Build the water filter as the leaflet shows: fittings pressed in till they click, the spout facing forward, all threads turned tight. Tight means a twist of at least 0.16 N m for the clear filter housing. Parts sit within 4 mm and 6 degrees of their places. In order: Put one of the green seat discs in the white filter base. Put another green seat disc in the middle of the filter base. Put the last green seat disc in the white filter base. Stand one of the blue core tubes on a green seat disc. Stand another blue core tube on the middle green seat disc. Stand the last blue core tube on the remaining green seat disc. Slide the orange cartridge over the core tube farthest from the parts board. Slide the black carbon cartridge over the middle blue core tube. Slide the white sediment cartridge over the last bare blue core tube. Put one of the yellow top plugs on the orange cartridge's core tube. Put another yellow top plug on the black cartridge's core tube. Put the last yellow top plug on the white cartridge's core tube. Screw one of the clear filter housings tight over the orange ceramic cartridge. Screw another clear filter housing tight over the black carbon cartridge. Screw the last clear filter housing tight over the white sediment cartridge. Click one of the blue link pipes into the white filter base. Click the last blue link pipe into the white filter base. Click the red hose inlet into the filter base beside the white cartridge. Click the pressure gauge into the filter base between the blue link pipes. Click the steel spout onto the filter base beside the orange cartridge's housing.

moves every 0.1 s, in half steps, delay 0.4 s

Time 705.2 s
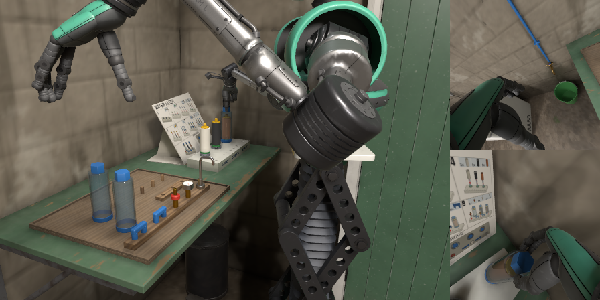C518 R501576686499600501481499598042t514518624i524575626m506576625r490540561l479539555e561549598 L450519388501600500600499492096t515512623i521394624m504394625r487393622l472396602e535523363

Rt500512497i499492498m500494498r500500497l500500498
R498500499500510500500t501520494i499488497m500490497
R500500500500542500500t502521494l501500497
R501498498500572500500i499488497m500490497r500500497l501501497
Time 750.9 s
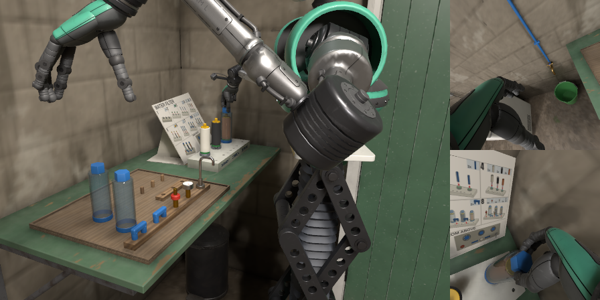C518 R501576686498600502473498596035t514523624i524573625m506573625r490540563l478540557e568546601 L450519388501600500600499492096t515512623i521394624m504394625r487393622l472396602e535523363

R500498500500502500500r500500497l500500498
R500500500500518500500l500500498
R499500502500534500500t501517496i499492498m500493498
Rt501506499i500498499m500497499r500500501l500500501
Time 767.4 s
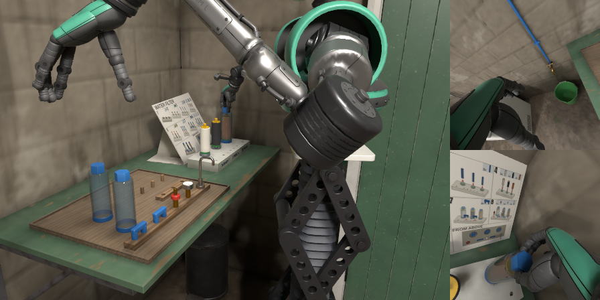C518 R501576686498600501463498593032t514525624i523571625m506572625r490541559l479540554e568545601 L450519388501600500600499492096t515512623i521394624m504394625r487393622l472396602e535523363

R502500501500496500500t502504500i500498500m500498500r500500506l500499505
R500500500500482500500t502513498i499493499m500494499r499500504l500499503
R500500500500472500500t502521495i499489498m499490497r499501500l501500500
R500500500500478500500t502524493i499489497m499490496r500500497
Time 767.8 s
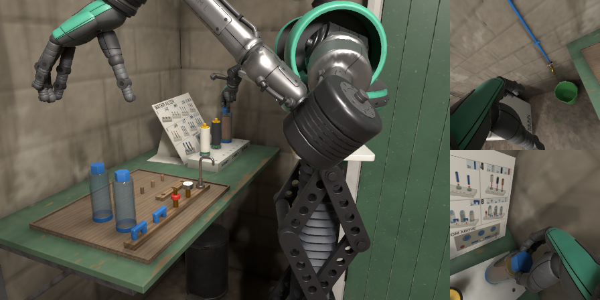C518 R501576686498600502476498597035t513523624i524572625m507573625r491541560l478540554e567545601 L450519388501600500600499492096t515512623i521394624m504394625r487393622l472396602e535523363

R500500500500490500500t501523493i499489497r500500497
Rm500490497r500500497l501501498
R500500500500502500500i499489498l500501498
R500498500500518500500r500501497l500500498
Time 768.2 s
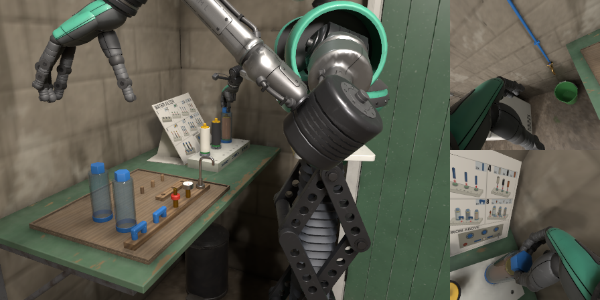C518 R501576686498600502463498593032t515524625i524572625m506571625r490541562l479539557e569545601 L450519388501600500600499492096t515512623i521394624m504394625r487393622l472396602e535523363

R500498500500532500500t500517496i499492499m500493498l500500499
R499500502500524500500t501506499i500497499m500497499r500500501l501500500
Rt501499500i500501500m499500500l500500501
R502500501500500500500t502499500i500502500m500501500
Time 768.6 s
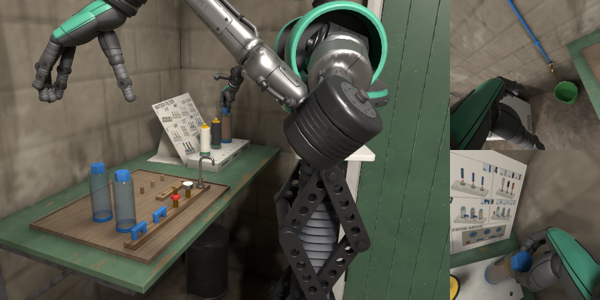C518 R501576686498600501463498593032t514525624i524571625m506572625r490541559l479540554e568545601 L450519388501600500600499492096t515512623i521394624m504394625r487393622l472396602e535523363

R502500501500496500500t502505499i500499500m500499500r500499507l500499506
R500500500500482500500t502514497i499494499m500494498r500500504l501499504
R500500500500472500500t502522494i499490498m500490497r500501500l501500500
R500500500500478500500t502524494i499489498m500490497r500500497
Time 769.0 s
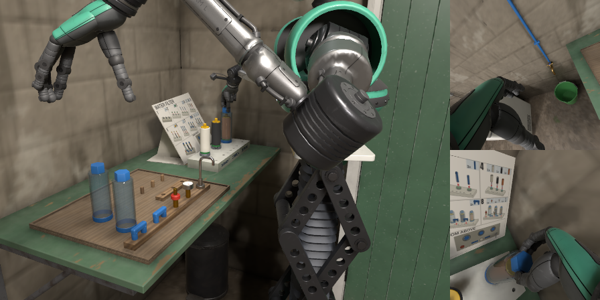C518 R501576686498600502476498597035t513523625i524572625m506573625r490541560l479540554e567545601 L450519388501600500600499492096t515512623i521394624m504394625r487393622l472396602e535523363

R500498500500490500500t501523494r500500497
Rr500500497l500500498
R499500502500502500500m499490497l500500498
R499500502500518500500r500500497l500501498e498496503
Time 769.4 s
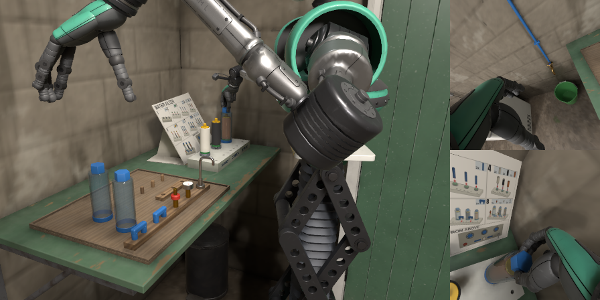C518 R501576686498600502463498593032t515524624i524572625m507571625r490541563l479540557e569545601 L450519388501600500600499492096t515512623i521394624m504394625r487393622l472396602e535523363

R500500500500532500500t501517496i499492498m499493498
R500500500500524500500t501506499i500498500m500497500r500500501l500500501
Rt501500500i500501500m501500500
R500500500500500500500t501499500i500502500m501501500
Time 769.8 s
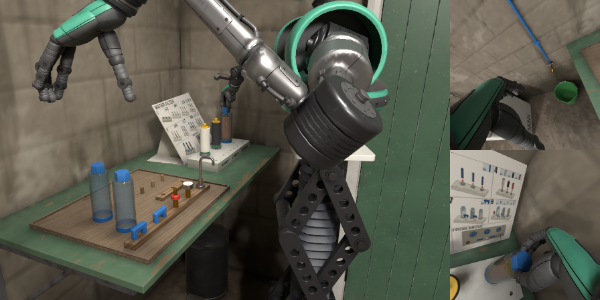C518 R501576686498600501463498593032t514525624i524571625m507572625r490541559l479540554e568545601 L450519388501600500600499492096t515512623i521394624m504394625r487393622l472396602e535523363

R500500500500496500500t502505499i499498499m500498499r500500507l500499505
R500500500500484500500t502514497i499493499m499494498r500500504l501499504
R500500500500472500500t503522494i499489498m499490497r499501500l501500500
R500500500500476500500t502524493i499488498m499489497r499500497
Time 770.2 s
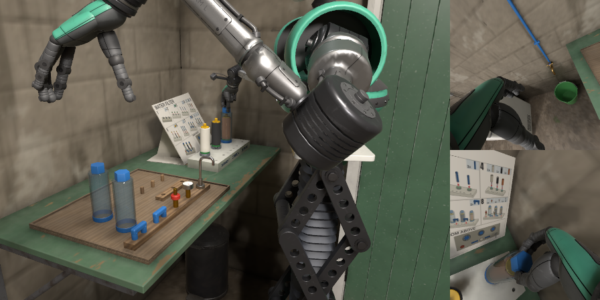C518 R501576686498600502476498597035t513523625i524572626m507573625r490541560l478540554e568545601 L450519388501600500600499492096t515512623i521394624m504394625r487393622l472396602e535523363

Rr500500497
Rr500500497l500500498
Rl500500498
R500500500500504500500r500501497l500501498
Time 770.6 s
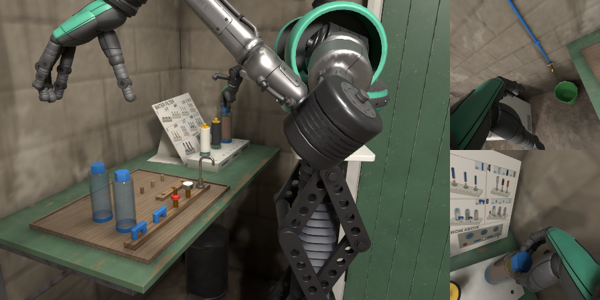C518 R501576686498600502463498593032t514524624i524571625m506571625r490541563l479539557e569545601 L450519388501600500600499492096t515512623i521394624m504394625r487393622l472396602e535523363

R500500500500524500500
R500500500500540500500t501517496i499491498m500493498l500500499
R500500500500530500500t501506499i500497499m500497499r500499500l500499500
Rt501499500i500501500m500501500r500499501l500499501
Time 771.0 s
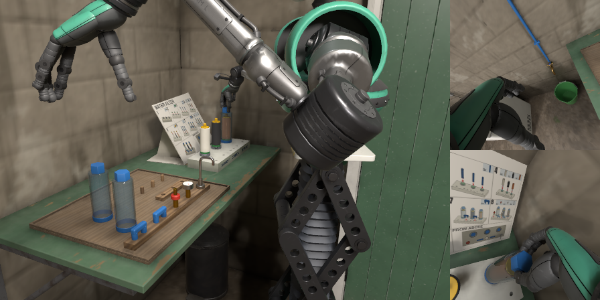C518 R501576686498600502461498592032t514524624i524571625m506571625r490541559l479540554e569545601 L450519388501600500600499492096t515512623i521394624m504394625r487393622l472396602e535523363

Rt501499500i500502500
R500500500498496499500t502505500i500498500m500498500r500500508l501499506
R500500500500484500500t502514498i499494499m500494499r500500505l501500504
R500500500500476500500t502521495i499489498m500490497r500501501l501501501
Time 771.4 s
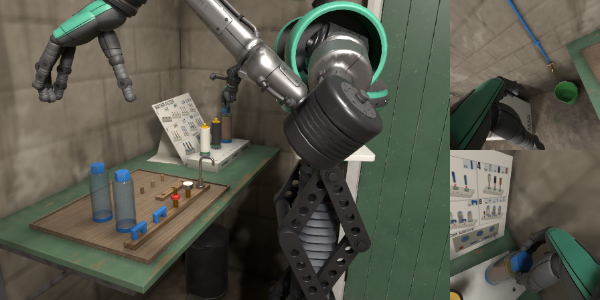C518 R501576686498600502480498598033t513524624i524571625m506572625r490541558l478540553e567545601 L450519388501600500600499492096t515512623i521394624m504394625r487393622l472396602e535523363

R500500500500482500500t502523493i499488497m499490496r500500497l501501497
R499500502500492500500t501523493m499489496r500500497
Rr500500497l500500498
R500498500500502500500m500490497l500500498
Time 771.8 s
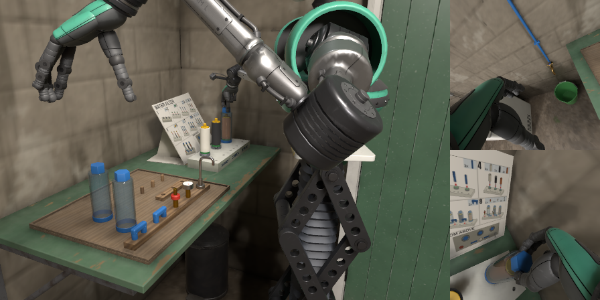C518 R501576686498600502473498596033t515524625i524572625m506572625r490540564l479539558e568545601 L450519388501600500600499492096t515512623i521394624m504394625r487393622l472396602e535523363

R500498500500510500500r500500497l500500498
R500500500500518500500t501517495i499491498m500492498
Rt501506499i500497499m500497499r500500501l500500501
Rt501500500i500501500m499500500
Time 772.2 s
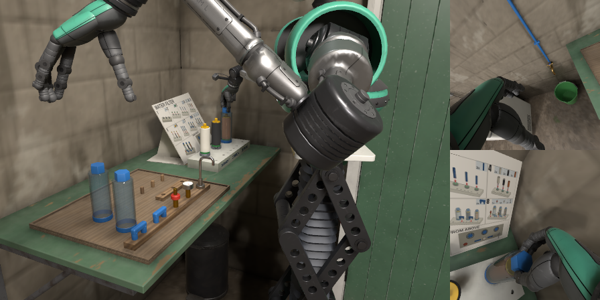C518 R501576686499600502468498595032t514524624i524571625m506571625r490541561l479540555e568545601 L450519388501600500600499492096t515512623i521394624m504394625r487393622l472396602e535523363

Rt501499500i500502500m499501500
R500498500500496500500t502505499i499499500m500499500r499500506l500499506
R500500500500482500500t503514497i499494499m500494498r499500504l500500504
R500500500500470500500t503521494i499490498m500490497r500501500l500501500
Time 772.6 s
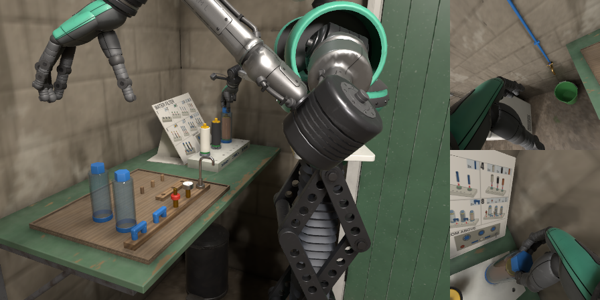C518 R501576686498600502476498597033t513524624i524571625m507572625r491541559l479540553e567545601 L450519388501600500600499492096t515512623i521394624m504394625r487393622l472396602e535523363

R502498501500478500500t502523494i499489498m500489497r500500497l501501497
R500498500500490500500r500500497
Rt500522494r500500497l501501498
R500498500500502500500m500491497l500500498
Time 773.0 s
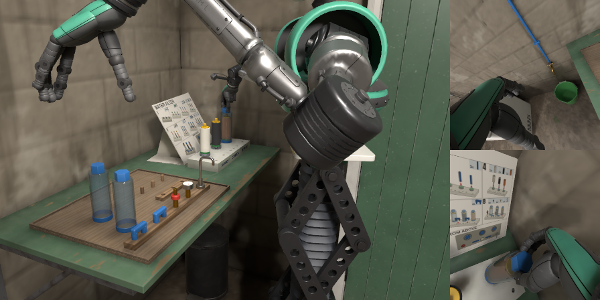C518 R501577686499600501468498595033t515524624i524572625m506572625r490541564l478539558e568545601 L450519388501600500600499492096t515512623i521394624m504394625r487393622l472396602e535523363

R500500500500520500500r500501497l500500498
R500500500500534500500t500517496i499492498m500493498l500500499
R500498500500524500500t501506499i500498499m500497499r500500501l500501500
Rt502499500i500501500m499500500l500500501
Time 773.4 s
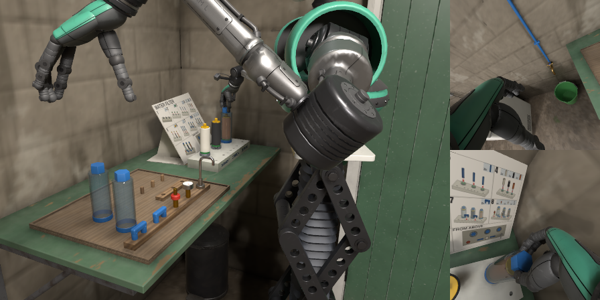C518 R501576686499600501461498592032t514525624i524572625m506571625r490541560l479541554e569545601 L450519388501600500600499492096t515512623i521394624m504394625r487393622l472396602e535523363

R502500501500498500500t502499500i500502500m499501500
R502500501500496500500t502505499i499499500m499499499r500499507l501498506
R500500500500484500500t502514497i499495499m500495498r500499504l501499504
R500498500500472500500t502521495i499491499m500490498r500500501l500500501e517494503
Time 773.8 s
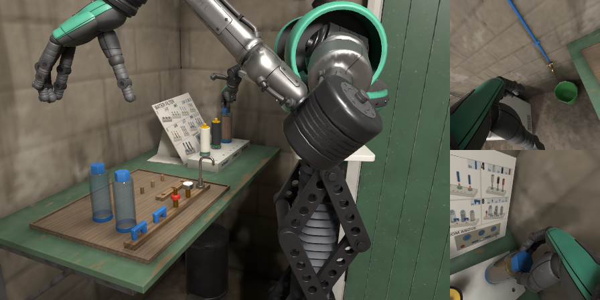C518 R501576686499600502476498597033t513524624i524571625m507572625r490542558l478541553e567545601 L450519388501600500600499492096t515512623i521394624m504394625r487393622l472396602e535523363

R500498500500476500500t502523494i499489498m500489497r500500497l500500497
Rl501500498
Rr500500497l501501498
R499500502500502500500r500500497l501501498
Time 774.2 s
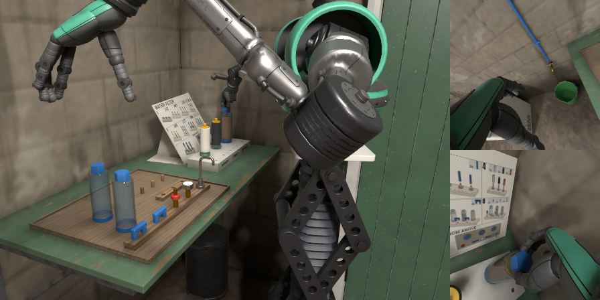C518 R501577686499600501468498595033t515524624i524572625m506572625r490540564l479539558e569545601 L450519388501600500600499492096t515512623i521394624m504394625r487393622l472396602e535523363

R499500502500518500500
R500500500500532500500t501517496i499492498m500493498
R500500500500526500500t501506499i500498500m500498500r500500501
R499500502500508500500t501500500i500501500m500501500l500500501
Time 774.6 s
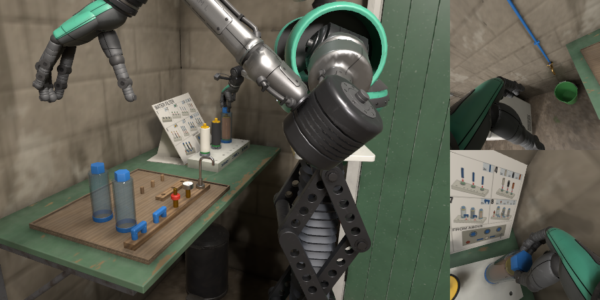C518 R501576686499600501461498592032t515525624i524572625m506572625r490540560l479540555e569544602 L450518388501600500600499492096t515512623i521394624m504394625r487393622l472396602e535523363

R500500500t501499500i500502500
R500500500500496500500t501505500i499498500m500498500r500500506l500499506
R500500500500484500500t502514497i499493499m500494499r500500504l500499504
R500500500500472500500t502521494i499489498m500490497r499501500l500500501
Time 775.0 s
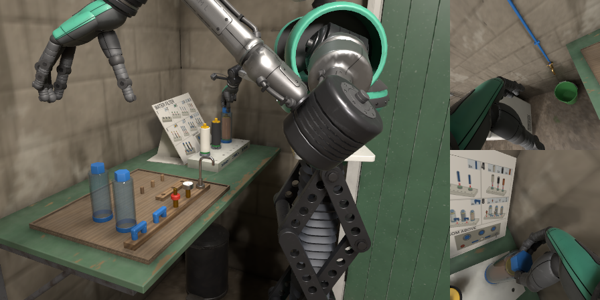C518 R501576686499600502476498597033t514524624i524572625m506572625r491540559l479540554e568545602 L450519388501600500600499492096t515512623i521394624m504394625r487393622l472396602e535523363

R500500500500476500500t502524493i499489498m499490497r500500497l500500497
Ri499489497r500500497
Rr500500497l501501498
R500500500500502500500m500490497l501501498
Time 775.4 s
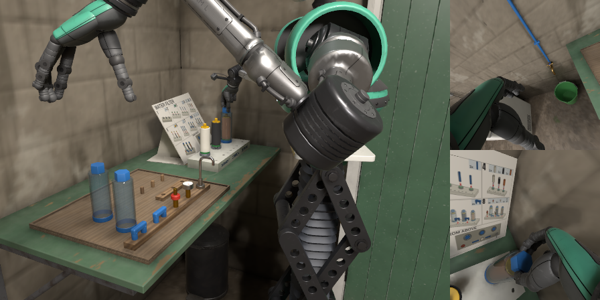C518 R501576686499600501468498595033t515524625i524572626m506572625r491540564l479539558e569545602 L450519388501600500600499492096t515512623i521394624m504394625r487393622l472396602e535523363

R500500500500518500500r500500497l500501498
R500500500500532500500t501517496i499492499m500493498r500500498
R500498500500526500500t501506499i500497500m500497500r500500501l500500501
R500500500500508500500t501499500i500501500m499500500
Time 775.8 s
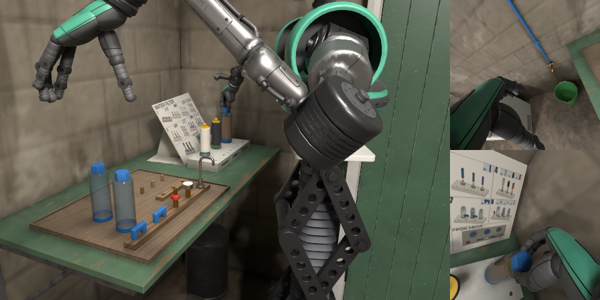C518 R501576686499600502461498592032t515525624i524571625m506571625r490541560l479540555e569545602 L450519388501600500600499492096t515512623i521394624m504394625r487393622l472396602e535523363

R500500500t501499500i500501500m499501500
R500500500500496500500t501505499i500498499m500498499r500500506l500499505
R500500500500484500500t501514497i499493499m500494498r500500504l500499503
R500500500500470500500t502522495i499489498m500490497r500501500l501500500
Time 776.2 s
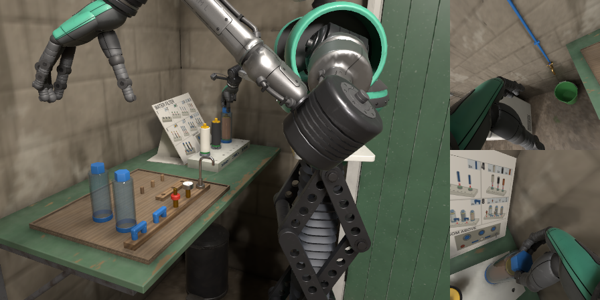C518 R501576686499600502476498597033t514524624i524572626m506572625r490541558l479541553e568545601 L450519388501600500600499492096t515512623i521394624m504394625r487393622l472396602e535523363

R500498500500476500500t502524494i499488498m500489497r500500497
Rr500500497
Rr500500497l500500498
R500500500500502500500l500500498
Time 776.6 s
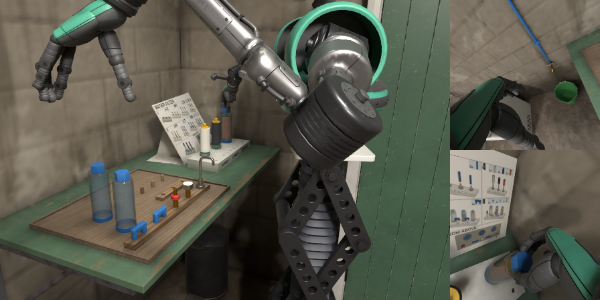C518 R501576686499600502468498595033t515524624i524572625m506572625r490540564l478539558e569545601 L450519388501600500600499492096t515512623i521394624m504394625r487393622l472396602e535523363

R500500500500518500500t501523493r500500497l500500498
R500500500500532500500t501517495i499491498m500492498
R500500500500524500500t501506499i499497499m500497499r500500501l500500501
Rt501499500i500501500m499500500
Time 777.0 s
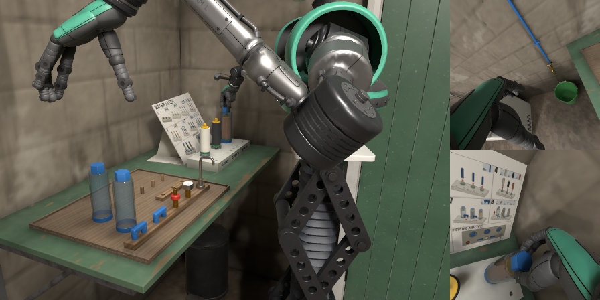C518 R501576686499600502461498592032t515525625i524571626m506571625r490541560l479540555e569545601 L450519388501600500600499492096t515512623i521394624m504394625r487393622l472396602e535523363

Rt501499500i500502500m500501500
R500500500500496500500t502505499i500498499m500498499r499500506l500499505
R500500500500482500500t502514497i499493499m500494498r499500504l500499503
R500500500500470500500t502522494i499490498m500490497r500501500l501500500
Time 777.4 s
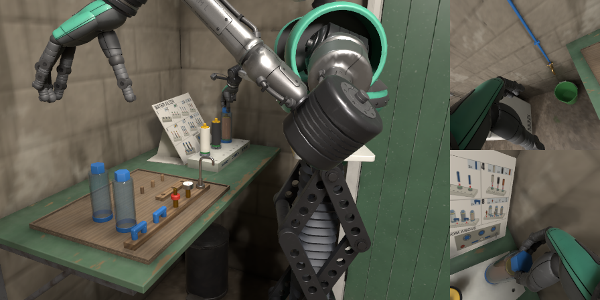C518 R501576686498600502476498597033t514524625i524571625m507572625r491541559l479540554e567545601 L450519388501600500600499492096t515512623i521394624m504394625r487393622l472396602e535523363

R500498500500478500500t502524493i499488498m500489497r500500497
Rr500500497
R500498500500498500500r500500497l500500498
Rt501523494m499490497l500500498
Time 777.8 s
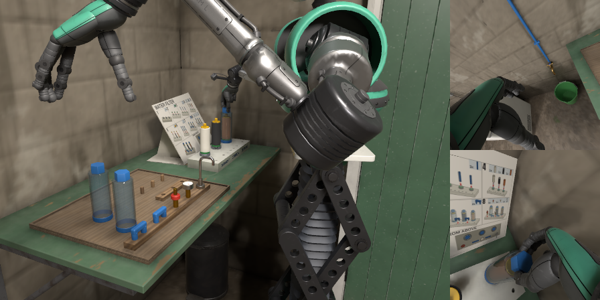C518 R501576686499600502468498595033t515524624i524572625m506572625r490540564l478539558e569545601 L450519388501600500600499492096t515512623i521394624m504394625r487393622l472396602e535523363

Rr500501497l500500498
R500498500500504500500r500501497l500501498
R500500500500522500500e496496502
R500500500500538500500t501517496i499492498m500492498
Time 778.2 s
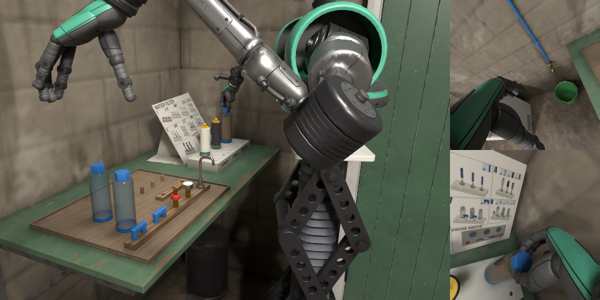C518 R501576686499600502461498592032t515524624i524571625m507571625r490541560l479540555e569545601 L450519388501600500600499492096t515512623i521394624m504394625r487393622l472396602e535523363

R500500500500528500500t501506499i499497499m500497499r500500501l500499500
R500500500500508500500t501500500i500501500m500501500l500499501
Rt501499500i500502500
R502500501500496500500t502505499i499499500m500498500r500499508l501499507
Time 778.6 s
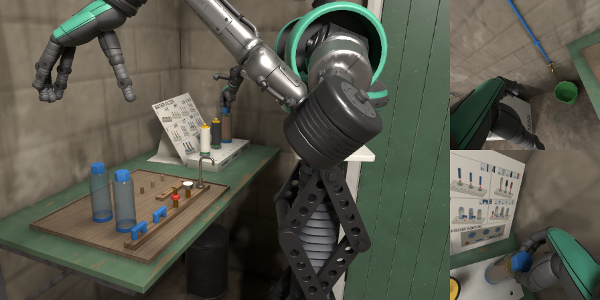C518 R501576686498600502471498596032t514525624i524571625m506572625r490542557l478541552e568545602 L450519388501600500600499492096t515512623i521394624m504394625r487393622l472396602e535523363

R500500500500488500500t502514497i499494499m500494498r500499506l501500505
R500500500500480500500t502522494i498490498m499490497r500500502l501501501
R500498500500484500500t502524493i499489497m499489496r500500497l501500497
Rl500500498
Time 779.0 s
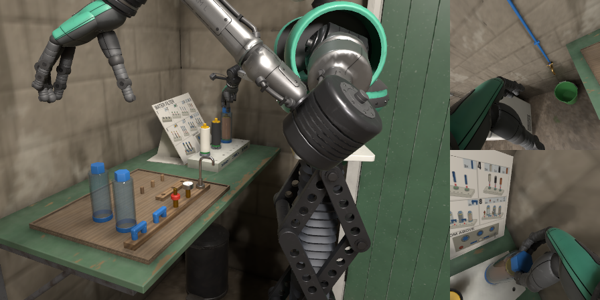C518 R501576686498600502478498597035t514523625i524573625m507573625r490542558l478540553e568545602 L450519388501600500600499492096t515512623i521394624m504394625r487393622l472396602e535523363

Ri499489498m500490497r500500497l500500498
Rt501523494r500500497l500500498
R500498500500510500500l500501498
R500498500500520500500t500517496i499492499m500493498
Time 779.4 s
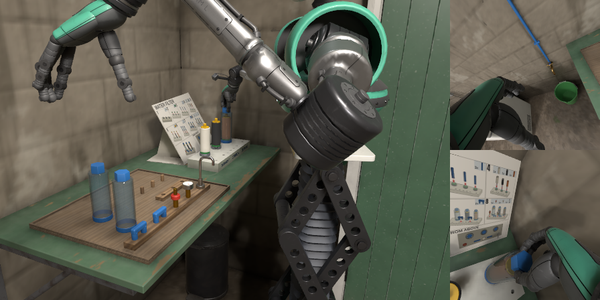C518 R501577686499600502468498595032t515525624i523572625m506571625r490541561l479540555e569545602 L450519388501600500600499492096t515512623i521394624m504394625r487393622l472396602e535523363

Rt501506499i500497499m500497499r500500501l500500501
R499500502500502500500t501499500i500501500m499500500
Rt501499500i500502500m500501500
R502500501500496500500t502506499i500499500m500499500r499500507l500499506
